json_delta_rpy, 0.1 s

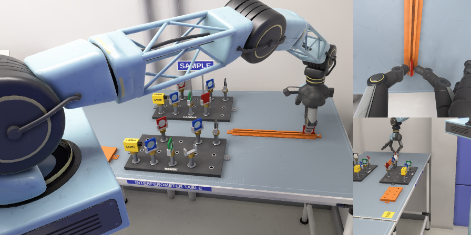R 956 258 59, 4 5 -100, 63 77 7, 14, tips 0 -21 175, 30 124 157, 0 17 178, -30 124 158. Base. Camera 131 -454 737, 33 79 -52, 90 -43 -10

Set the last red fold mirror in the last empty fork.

{"arm": {"position": {"x": 0.0, "y": 0.1, "z": -0.8}, "grip": 0.05, "thumb": {"thumb_x": 0.0, "thumb_y": 1.0, "thumb_z": 0.0}, "middle": {"middle_x": 0.0, "middle_y": -1.1, "middle_z": 0.0}}}
